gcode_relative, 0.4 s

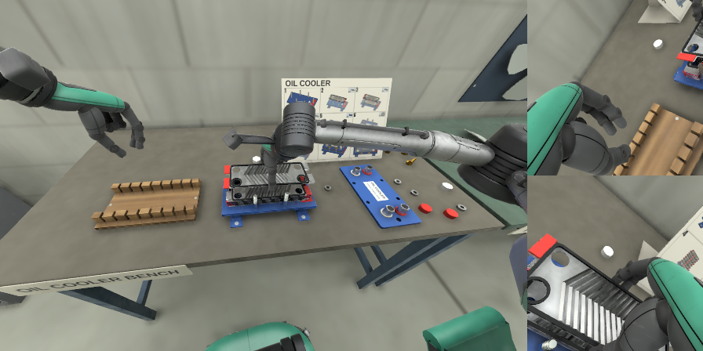R 471 -128 968, 2 1 -100, 99 -11 2, 81, tips 16 0 124, 24 95 125, 6 95 125, -10 43 56, -22 42 51. L 505 177 1074, 0 0 -100, -80 60 0, 19, tips 15 -30 125, 24 -64 126, 6 -63 126, -10 -40 66, -22 -39 60. Base. Head -14 37. Camera 140 -21 1297, 69 -19 -70, -24 -97 3

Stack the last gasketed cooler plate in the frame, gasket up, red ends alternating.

T1 G91 G1 X0.5 Y0.4 Z-21.9 A-0.7 B-0.4 C0.5 S66.0
T2 G91 G1 X0.0 Y0.0 Z0.0 A0.0 B0.0 C0.0 S19.0
